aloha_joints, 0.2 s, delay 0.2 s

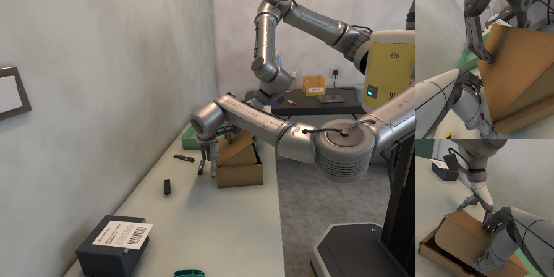R joints 119 30 -116 104 -115 53 -69, 598 10 905, 8 0 -100, 100 2 8, 70, tips 11 7 134, 25 93 135, 6 93 135, -11 93 131. L joints 62 35 -49 82 88 -70 -35, 706 65 839, 0 -1 -100, -11 99 -1, 104, tips 9 10 133, 24 -112 135, 7 -112 135, -11 -113 132. Torso joints 643. Base. Camera 678 844 1257, 5 -93 -38, -100 -2 -9
[1.075, 0.610, -0.851, 1.433, 1.542, -1.215, -0.616, 1.00, 0.009, 0.010, 0.133, 0.024, -0.112, 0.135, 0.007, -0.112, 0.135, -0.011, -0.113, 0.132, 2.071, 0.528, -2.022, 1.814, -2.012, 0.928, -1.205, 0.68, 0.011, 0.007, 0.134, 0.025, 0.093, 0.135, 0.006, 0.093, 0.135, -0.011, 0.093, 0.131, 0.643, 0.000, 0.000, 0.000]

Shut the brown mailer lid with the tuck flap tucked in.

[1.077, 0.610, -0.851, 1.434, 1.545, -1.218, -0.618, 1.00, 0.009, 0.009, 0.133, 0.026, -0.109, 0.136, 0.006, -0.112, 0.135, -0.011, -0.113, 0.132, 2.053, 0.458, -2.038, 1.911, -2.245, 1.058, -0.941, 0.53, 0.012, 0.014, 0.134, 0.025, 0.088, 0.135, 0.006, 0.091, 0.135, -0.011, 0.087, 0.131, 0.641, 0.000, 0.000, 0.000]
